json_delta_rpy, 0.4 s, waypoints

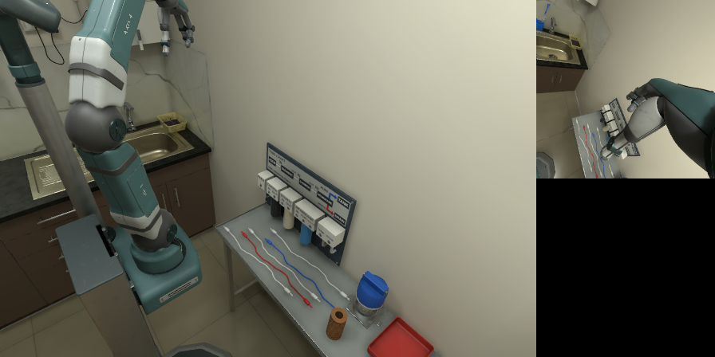R 276 171 1742, 0 0 -100, 82 57 0, 88, tips 15 -12 123, 18 105 124, 4 77 121. Base. Camera -71 -623 1933, 52 62 -59, 78 -63 3

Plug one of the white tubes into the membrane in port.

{"arm": {"position": {"x": -0.1, "y": -0.1, "z": 0.3}, "grip": 0.75, "thumb": {"thumb_x": -0.1, "thumb_y": 0.0, "thumb_z": 0.0}, "index": {"index_x": -2.4, "index_y": 0.1, "index_z": 0.1}, "middle": {"middle_x": 1.1, "middle_y": -32.1, "middle_z": -44.0}}}
